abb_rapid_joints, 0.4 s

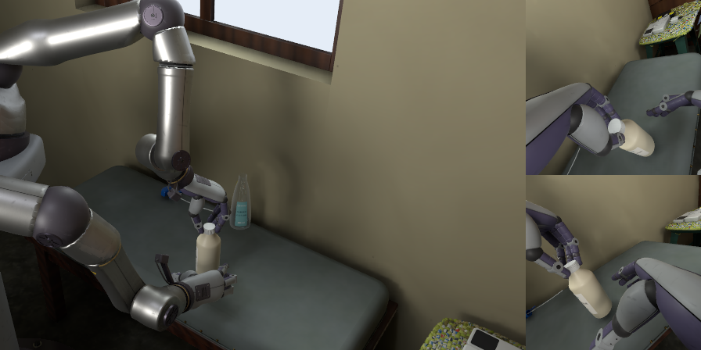R joints -12 104 72 -67 -43 70, 486 222 88, -43 73 -53, 87 49 -2, 106, tips 16 -13 136, 28 115 137, 6 116 138, -18 116 134. L joints 7 61 114 48 -48 -26, 475 304 168, 0 0 -100, -80 -60 0, 20, tips 18 -33 137, 24 -71 138, 6 -67 138, -13 -64 134. Camera 832 -688 989, -19 82 -53, 96 27 7
T_ROB_R: MoveAbsJ [-12.5,104.0,71.7,-66.6,-42.7,70.2], vmax, fine, tool0;
T_ROB_R: g_MoveTo 105.6;
T_ROB_R: Set_thumb [16.0,-12.6,135.5];
T_ROB_R: Set_index [28.4,114.8,137.3];
T_ROB_R: Set_middle [5.5,115.8,137.8];
T_ROB_R: Set_ring [-17.6,115.8,133.9];
T_ROB_L: MoveAbsJ [6.9,61.3,113.8,48.3,-48.0,-25.6], vmax, fine, tool0;
T_ROB_L: g_MoveTo 19.7;
T_ROB_L: Set_thumb [17.5,-32.8,136.5];
T_ROB_L: Set_index [24.2,-70.8,137.9];
T_ROB_L: Set_middle [5.5,-67.1,137.5];
T_ROB_L: Set_ring [-13.0,-64.4,133.6];

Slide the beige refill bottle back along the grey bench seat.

T_ROB_R: g_MoveTo 105.3;
T_ROB_R: Set_thumb [16.1,-12.8,136.1];
T_ROB_R: Set_index [28.7,114.2,137.3];
T_ROB_L: MoveAbsJ [16.0,58.4,102.5,49.3,-37.2,-39.3], vmax, fine, tool0;
T_ROB_L: g_MoveTo 4.6;
T_ROB_L: Set_thumb [23.8,-70.5,119.5];
T_ROB_L: Set_index [22.2,-45.3,127.7];
T_ROB_L: Set_middle [5.5,-56.2,132.5];
T_ROB_L: Set_ring [-13.1,-64.3,133.6];
